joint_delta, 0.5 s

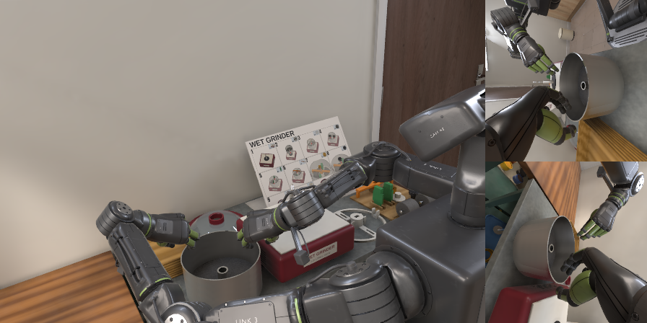R joints 94 -7 -91 97 41 -84 34, 449 169 145, 56 -31 -76, 49 87 0, 31, tips 15 24 124, 24 69 125, 6 70 125, -10 40 66, -21 39 60. L joints 59 47 -21 64 101 -102 -121, 557 345 151, 57 -32 -76, 50 87 0, 31, tips 15 -24 124, 24 -69 125, 6 -70 126, -10 -40 66, -22 -39 59. Torso joints 313. Base. Camera -290 590 748, 81 -43 -40, -50 -86 -8

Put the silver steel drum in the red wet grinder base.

R434504480493434505500486t500508500i500492500m500492500r500500500l501500500 L444504498505493536463484t500491500i500508501m500508499r500500500l500500500 T502 B500500500
